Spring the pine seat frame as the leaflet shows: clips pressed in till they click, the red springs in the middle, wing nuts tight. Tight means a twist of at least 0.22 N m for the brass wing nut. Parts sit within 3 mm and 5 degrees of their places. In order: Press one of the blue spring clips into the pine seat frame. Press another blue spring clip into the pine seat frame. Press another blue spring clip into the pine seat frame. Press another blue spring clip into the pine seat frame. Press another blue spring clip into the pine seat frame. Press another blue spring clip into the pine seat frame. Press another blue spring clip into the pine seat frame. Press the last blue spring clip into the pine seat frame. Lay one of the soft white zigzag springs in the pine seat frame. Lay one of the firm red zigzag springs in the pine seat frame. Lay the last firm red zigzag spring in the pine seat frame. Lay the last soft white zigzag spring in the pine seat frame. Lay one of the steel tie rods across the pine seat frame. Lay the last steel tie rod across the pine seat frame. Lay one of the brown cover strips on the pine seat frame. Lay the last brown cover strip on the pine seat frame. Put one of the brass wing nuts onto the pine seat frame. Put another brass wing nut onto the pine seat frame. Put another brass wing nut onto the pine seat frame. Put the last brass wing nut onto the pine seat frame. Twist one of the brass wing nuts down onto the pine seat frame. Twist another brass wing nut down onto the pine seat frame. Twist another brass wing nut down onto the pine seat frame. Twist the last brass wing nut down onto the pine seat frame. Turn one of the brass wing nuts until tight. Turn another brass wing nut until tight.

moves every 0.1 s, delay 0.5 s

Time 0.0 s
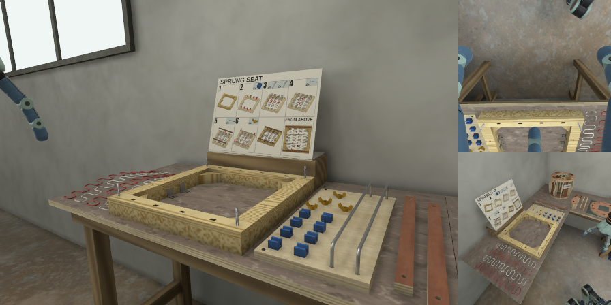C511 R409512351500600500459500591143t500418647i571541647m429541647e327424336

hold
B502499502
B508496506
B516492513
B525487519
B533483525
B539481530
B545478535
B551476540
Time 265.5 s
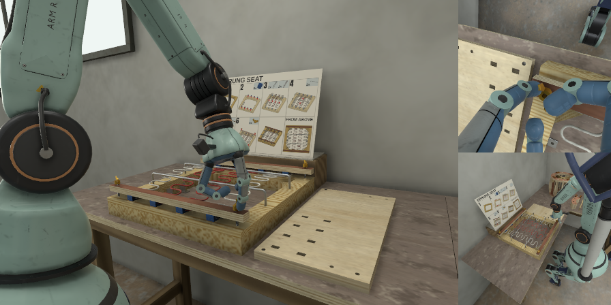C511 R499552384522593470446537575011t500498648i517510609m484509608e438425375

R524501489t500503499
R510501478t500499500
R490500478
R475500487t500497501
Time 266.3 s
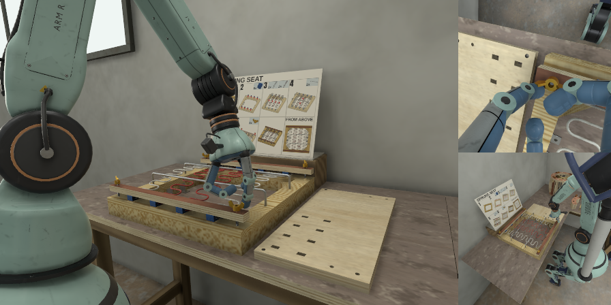C511 R503552385522593470446537576012t500503645i517510609m484509608e441426377

R526501509
R529500495t500504498
R517501482
R500501476t500498501
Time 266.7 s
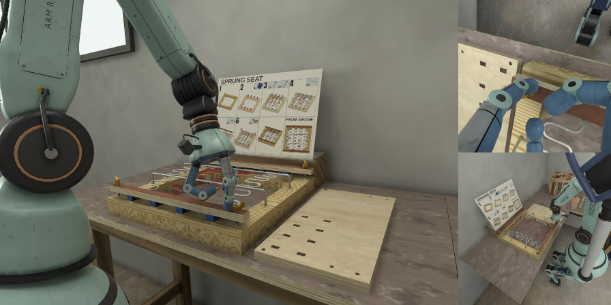C511 R495552389522592469446538575012t500497648i517510609m484509608e439426376

R482500482t500496502
R472500494t500495503
R475501507
R485500516
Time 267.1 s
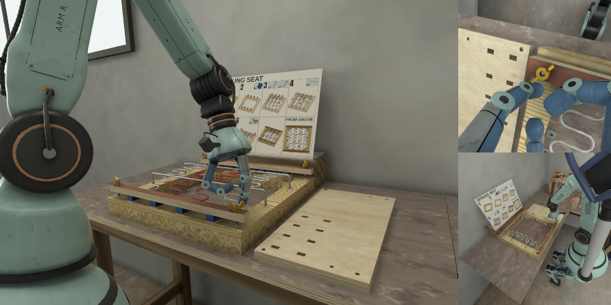C511 R505552388521593469446537576012t500504644i517510609m484509608e443427379

R497499516t500503498
R504499511t500504498
R505499506t500505497
Rt500505497
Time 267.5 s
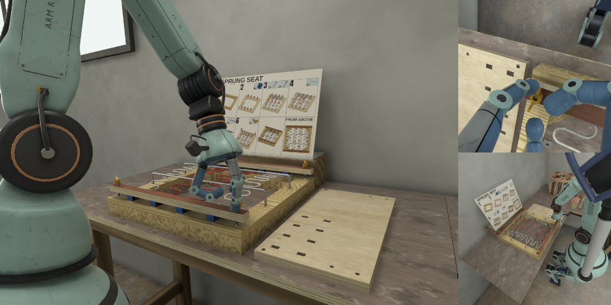C511 R496552385522593469446538575012t500496649i517510609m484509608e438425375

Rt500505497
hold
R500499501
R500491500
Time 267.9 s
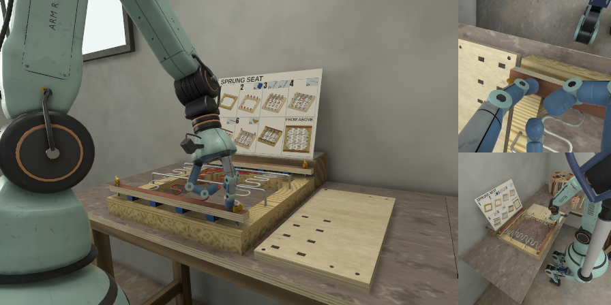C511 R496552389522593469446538575011t500497648i517510609m484509608e439426376

R502482502500499500500
R508480512501494499500t500499501
R516484524501489498500t500498501
R523491533501485497500t500498501
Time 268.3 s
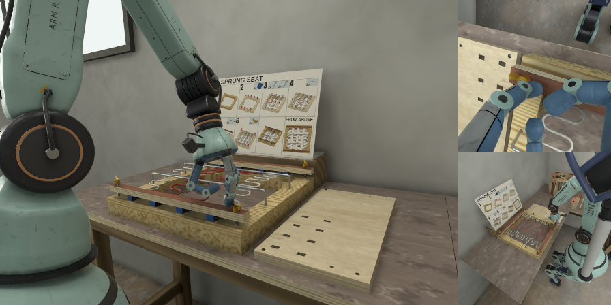C511 R496552390522593469446538575011t500502645i517510609m484509608e439426376

R526497538502483497500
R526500540502482497500
R527500539502482497500
R527500539503482497500
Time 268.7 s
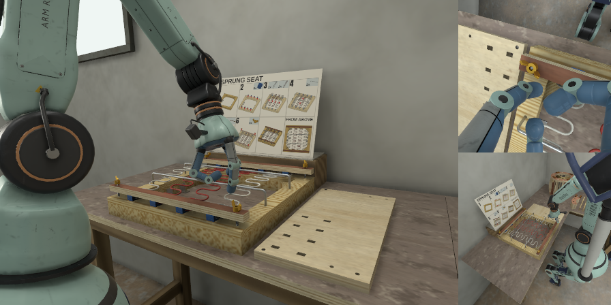C511 R500544395526593472440538571011t500502646i517510609m484509608e436425373

R527500539503482496500
R527500539503483496500
R527500539503483497500
R527501538502482497500
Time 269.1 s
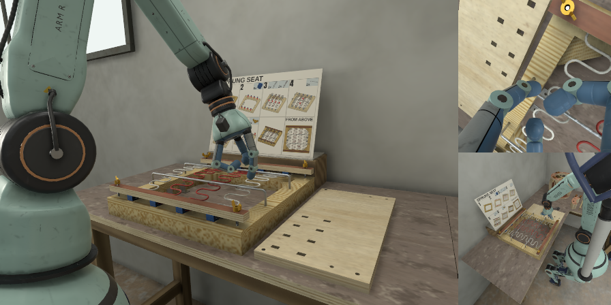C511 R512543412535592482425539554010t500500646i517510609m484509608e443427380

R527501539503482496500
R527500539503482496500
R527500538503482496500
R528500539503482497500
